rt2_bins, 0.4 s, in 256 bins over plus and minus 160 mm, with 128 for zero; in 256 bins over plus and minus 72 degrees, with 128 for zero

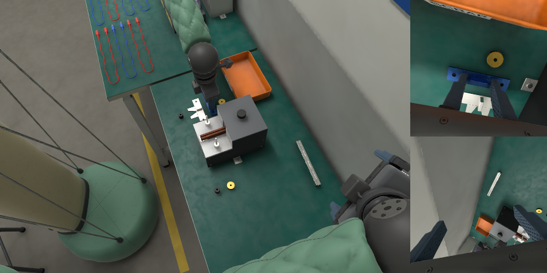R 898 -268 329, 22 56 -80, -61 -56 -56, 110. L 634 156 21, 0 0 -100, 28 -96 0, 38. Base. Camera 666 -416 836, -6 47 -88, 99 -6 -10

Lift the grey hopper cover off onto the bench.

0 128 128 128 128 128 128 0 132 122 172 128 128 128 168 128 128 128
